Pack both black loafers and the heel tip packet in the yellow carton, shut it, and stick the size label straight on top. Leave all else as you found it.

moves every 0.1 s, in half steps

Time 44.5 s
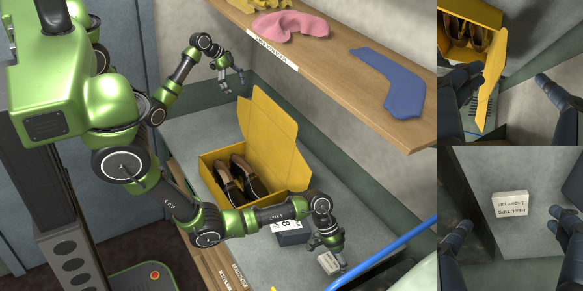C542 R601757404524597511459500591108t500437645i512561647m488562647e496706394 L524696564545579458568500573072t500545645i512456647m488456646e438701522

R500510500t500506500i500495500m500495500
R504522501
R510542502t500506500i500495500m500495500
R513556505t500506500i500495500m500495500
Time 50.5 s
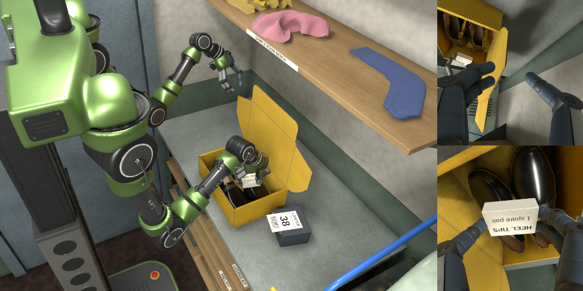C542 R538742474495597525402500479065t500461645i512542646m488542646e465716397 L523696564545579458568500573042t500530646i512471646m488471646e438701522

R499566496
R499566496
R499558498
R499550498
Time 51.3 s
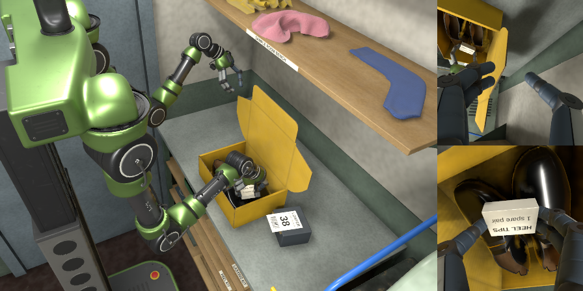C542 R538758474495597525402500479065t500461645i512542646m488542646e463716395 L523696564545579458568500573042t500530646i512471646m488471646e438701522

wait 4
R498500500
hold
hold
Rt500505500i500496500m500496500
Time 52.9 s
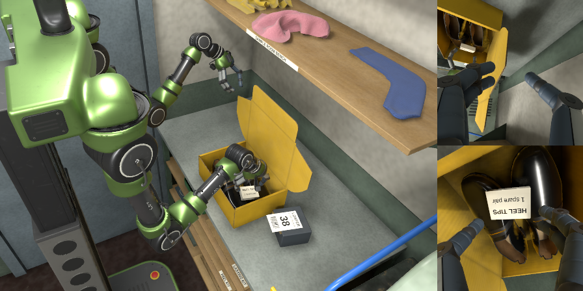C542 R538749474495597526402500479078t500453645i512548647m488547647e464716396 L523696564545579458568500573042t500530646i512471646m488471646e438701522

R500450498t500499500
R499470498
hold
hold
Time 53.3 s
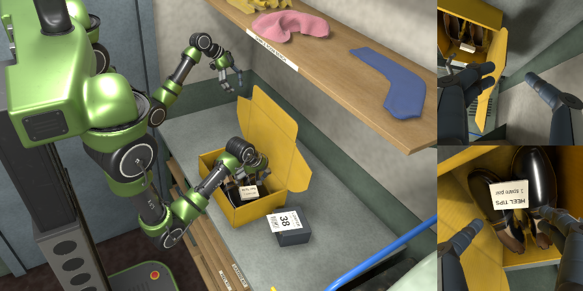C542 R538743474495597525402500479078t500452645i512548647m488547647e465716397 L523696564545579458568500573042t500530646i512471646m488471646e438701522

hold
hold
R507490489502502500500t500509500i500492500m500492500
R516478477503504503500t500512500i500489500m500488500
R531460458507506504500t500512500i500489500m500488500
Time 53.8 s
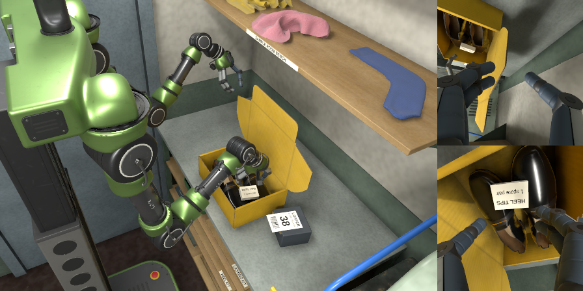C542 R539742473494596526402500480065t500459645i512542647m488541647e466716397 L523696564545579458568500573042t500530646i512471646m488471646e438701522

R543444440511508505500t500511500i500488500m500488500
R555432425513510505500t500505500i500495500m500495500
R563428416515510506500t500504500i500495500m500495500
R566428413515512506500t500503499i500497499
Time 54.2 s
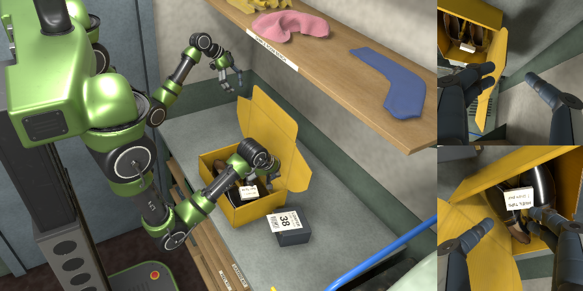C542 R545734464493595532401498484047t500468646i512533647m488532647e469715396 L523696564545579458568500573042t500530646i512471646m488471646e438701522

R569430410515512506500t500509498i500493499m500493499
R569430410516512504500t500503500i500497500m500498500
R573430411516510504500t500498501i500499500
R573430417518508502500t500496501m500502500
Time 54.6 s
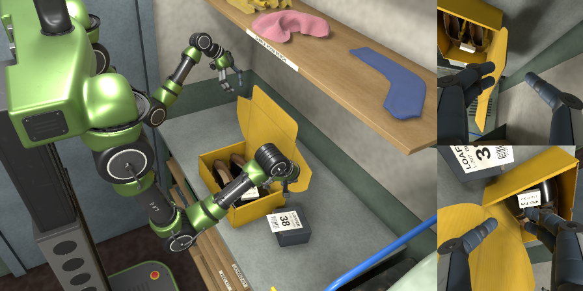C542 R558721449493591542400496491038t500472645i512528646m488528647e476714395 L523696564545579458568500573042t500530646i512471646m488471646e438701522

R579426426518506502500i500501500
R583422444520504501500
R589420462521500499500
R590420485522496495500
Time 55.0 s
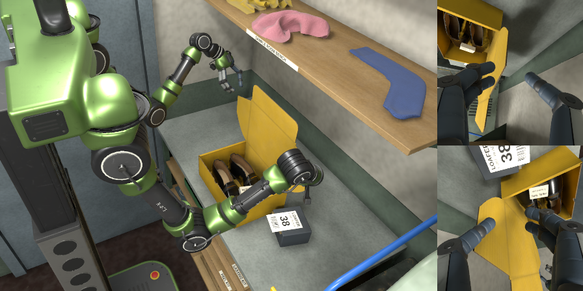C542 R572709439493585551400496493042t500470645i512529646m488529646e489710393 L523696564545579458568500573042t500530646i512471646m488471646e438701522

R584424502522492495500
R567436512518492494500
R548452514514494495500
R526470510509496498500
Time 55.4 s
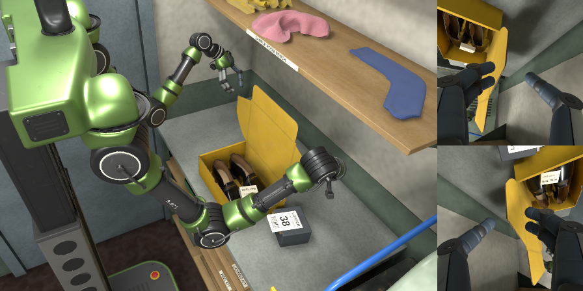C542 R584698440493580560401500489042t500470645i512529646m488529646e501704393 L524696564545579458568500573042t500530646i512471646m488471646e438701522

hold
hold
R500498500
hold
hold
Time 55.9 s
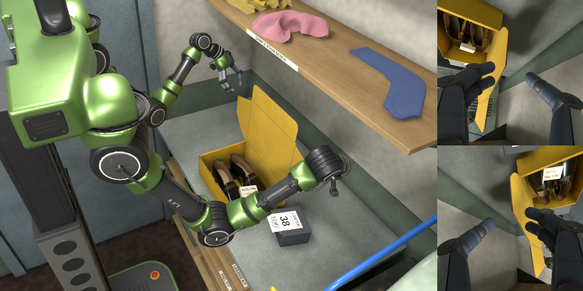C542 R586696441492579561401500488042t500470645i512529646m488529646e503702393 L523696564545579458568500573042t500530646i512471646m488471646e438701522

R497506505t500505500i500495500m500495500 L500506492t500494499i500505500m500504500
R493516513 L504516484
R488532524t500505500i500495500 L508532475t500495500m500504500
R484542531t500505500i500495500m500495500 L512542468t500496500i500505500m500504500
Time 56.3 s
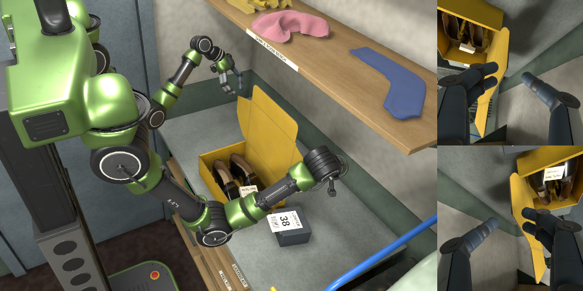C542 R585700444492579561401500488032t500475645i512524646m488524646e501703393 L525699562545579458568500573032t500524645i512476646m488475646e437702520

R481548535t500505500i500495500 L513548464t500496500m500504500
R482546533t500505500i500495500m500495500 L515548464t500496500i500505500m500504500
R482544531t500505500i500495500m500496500 L514544466t500496500i500505500m500504500
R483540527t500505500i500495500m500496500 L513540470t500496500i500504500m500504500
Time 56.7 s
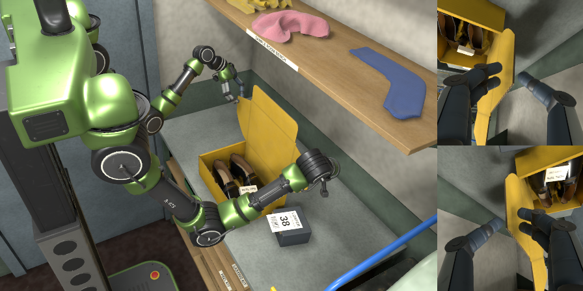C542 R582707449492579561401500488020t500482645i512518646m488519646e496706395 L527707556545579458568500573022t500519645i512481646m488480646e436705515

R487532521t500505500i500495500m500496500 L510532476t500496500i500505500m500504500
R488522516t500505500i500495500m500496500 L506522483t500496500i500505500m500504500
R494512509t500505500i500495500m500496500 L503512488t500496500i500505500m500504500
R495506503t500505500i500495500m500495500 Lt500496500i500505500m500504500
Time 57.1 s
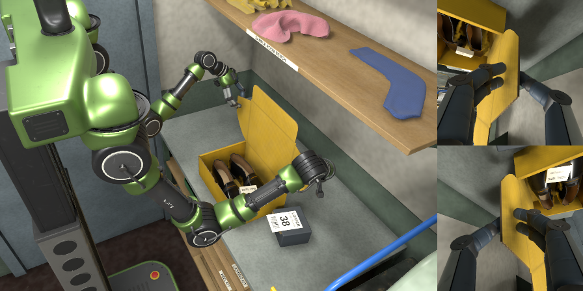C542 R581711452492579561401500488009t500488645i512512647m488514646e494707395 L528711554545579458568500573012t500514645i512487646m488484646e434707512

R492502498500504500500t500505500i500495500m500495500 L495502495500496500500t500496500i500505500m500504500
R487500495500510498500t500505500i500495500m500495500 L490498491500490500500t500496500i500505500m500504500
R475498492500520498500t500499500i500495500m500501500 L481498485500480498500t500496500i500505500m500504500
R465498490500530498500t500502499i500500499m500498499 L474498479500470498500t500498500i500505500m500504500
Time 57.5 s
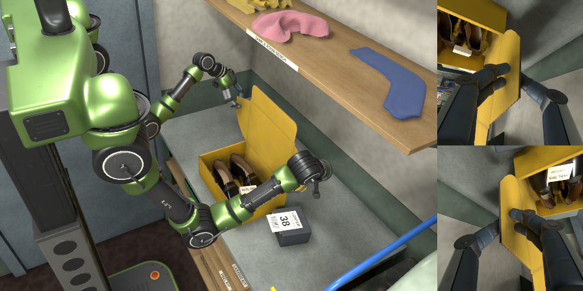C542 R579711451497579562400500494003t500489646i512507647m488513647e491708395 L527711553548579461563500578004t500511646i512493647m488488647e433708510

R457500490500536498500t500509495i500495497m500492497 L467500474500464498500t500497499i500502499m500502499
R453500491502540499500t500518492i500490495m500487495 L466500469500460498500t500489494i500507496m500508496
R450500492502544499500t500522489i500487494m500483493 L467500465501458496500t500481490i500511494m500513494
R450498496502546499500t500520489 L468500462501454496500t500480489i500512494m500514494
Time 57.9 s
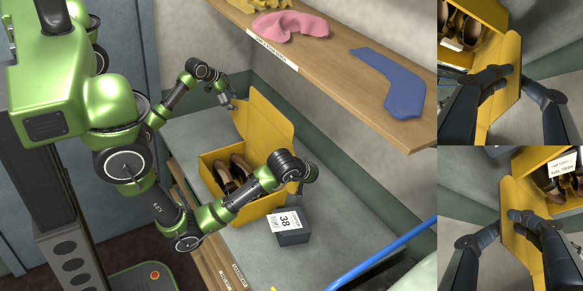C542 R573712450511578561401501517000t500492645i512504645m488511646e480713394 L522712549556578473545498589000t500509644i512497644m488490645e426712502

R449498500502546499500 L471498456501454496500m500514494
R448498504502546499500 L474498455500452498500
R451498509502548499500m500486493 L480496454499452498500t500482491
R454498514502548500500 L485496453498452500500m500512495
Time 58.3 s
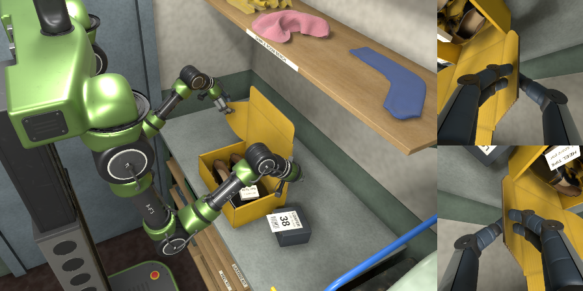C542 R565712450527578557409502542000t500492644i512505645m488509646e470715393 L518712542562578489520498598000t500509644i512496645m488491645e419715494

R458496519502548500500 L490496454498454500500
R460496521500546502500t500519490i500487493m500487494 L495496453498454501500
R463496526500546502500 L499494454498454501500
R464494530500544502500 L503494453498456501500
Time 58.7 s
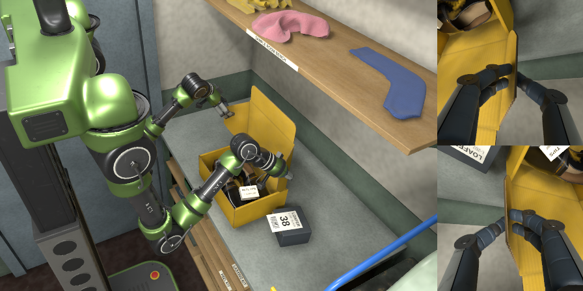C542 R560712453540578548423501564000t500492644i512506645m488508645e466716394 L517712536562578504494500600000t500509644i512496645m488492645e417716489

R465494533500540502500 L507494452500460502500
R467494535500536502500i500485493m500489495 L510494451500464502500i500513494m500509496
R469494536500528502500 L513494454500470500500
R473496537500522500500 L515496456500478500500
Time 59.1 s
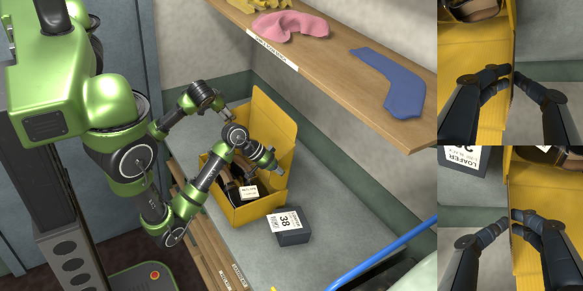C542 R555711458548579539437500577000t500492644i512507646m488507645e466715398 L519711529560579516475500597000t500509644i512494645m488494645e420716487

R478496530500516500500i500483492m500491496 L513496464500484500500i500515492
R482498522500510500500 L509496471
R488498514i500481490m500493496 Lm500506497
hold
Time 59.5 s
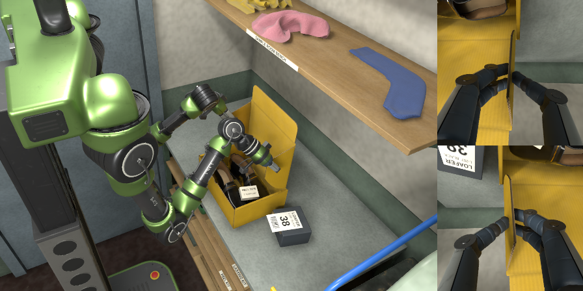C542 R553711461550579536442500581000t500492644i512508646m488506645e467715401 L520711526558579519469500595000t500509644i512493646m488495644e422715486

Li500518491m500505497
Rt500518490m500494497
R495498503
hold
R492500500500498498500 L498500493501500496500
R486504497503498495500i500479489m500495498 L492504490504500493500
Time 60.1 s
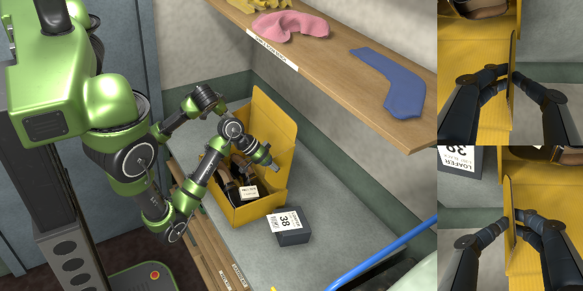C542 R553711462550579536442500581000t500492644i512508646m488506645e467715401 L520711525559578519469500595000t500509644i512493646m488495644e422715486

R475514492507498487500 L479514483508500485500
R462524485511498478500 L466524478511502478500
R451534480513498470500 L458536471515502471500i500519490m500504498
R446544477517498465500 L452544470518502467500
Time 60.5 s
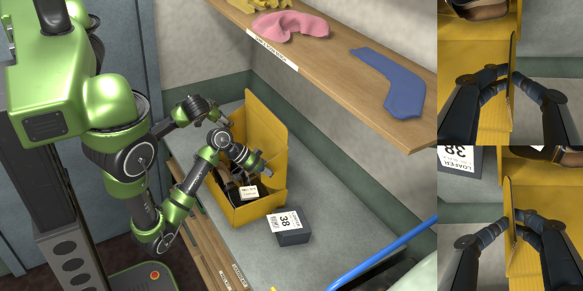C542 R548715459559570540442502582000t500492644i512508646m488506645e459717393 L515715522568570524468498595000t500509644i512493646m488495644e410717484

R446550477518498461500 L450552469519502463500
R448556477520498461500 L451556472520502461500
R451558480520498461500 L455560473520502461500
R455560483517498463500t500518491i500478488m500496499 L459562476519502463500
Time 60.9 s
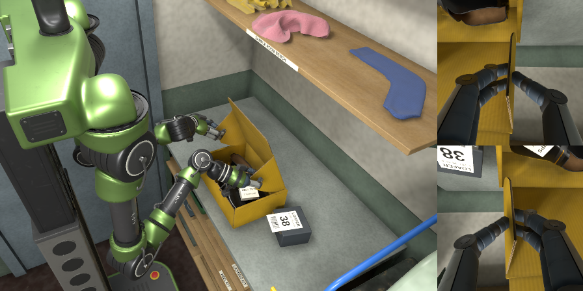C542 R540723455572551546444506582000t500492644i512508646m488506645e446717375 L508723519580551531467495594000t500509644i512493646m488495644e388716482

R462556485516496467500 L466558479516504469500
R470546489512496474500 L475546484514504477500i500520489m500503499
R479532493508496483500 L483532486510504484500
hold
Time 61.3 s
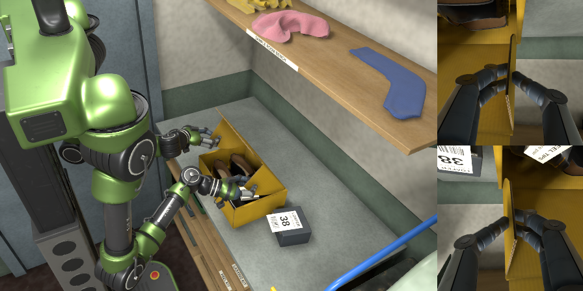C542 R536730453578538550444508582000t500492644i512508646m488505645e442715365 L504730517586538533467493594000t500509644i512493646m488495644e376714483

L495510495
hold
Ri500477487m500497499
hold
Lt500487494i500516492m500502500
L499502496t500495498i500506498m500501500
